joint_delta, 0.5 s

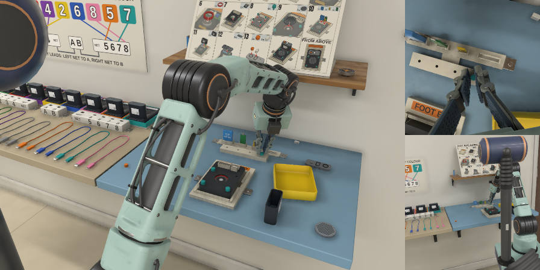R joints -7 33 -5 77 22 55 -51, 668 111 41, 27 27 -92, 70 -72 -1, 10. Torso joints 143. Base. Camera -148 -317 578, 68 56 -48, 63 -77 -1

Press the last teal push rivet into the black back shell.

R497408498559486531513490 B500500500
